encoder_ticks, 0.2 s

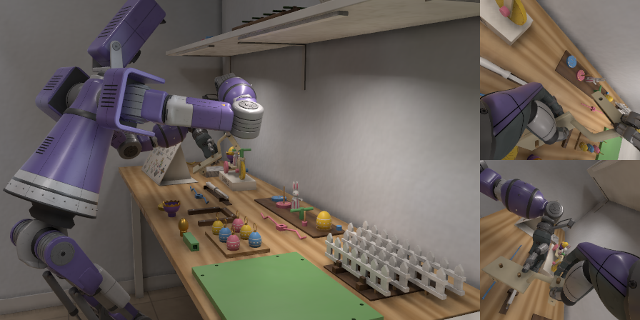R joints 100 48 -60 114 71 -68 7, 531 -92 286, 23 -1 -97, 60 79 13, 21, tips 17 28 124, 23 65 126, 6 63 125, -10 43 56. L joints 75 15 -32 73 84 -93 72, 517 -34 194, -59 -79 -16, -50 20 84, 17, tips 15 -30 124, 21 -61 126, 4 -63 125, -12 -63 122. Torso joints 430. Base. Camera -693 -1308 476, 72 68 -17, 69 -73 0
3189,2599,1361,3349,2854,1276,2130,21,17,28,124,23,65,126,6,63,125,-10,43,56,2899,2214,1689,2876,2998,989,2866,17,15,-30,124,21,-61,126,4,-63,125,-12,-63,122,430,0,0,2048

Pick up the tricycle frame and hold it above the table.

3189,2599,1361,3349,2855,1277,2130,6,19,62,110,21,44,118,5,48,117,-10,43,56,2899,2214,1689,2876,2998,989,2866,9,15,-33,124,21,-55,126,4,-58,125,-12,-58,122,430,0,0,2048
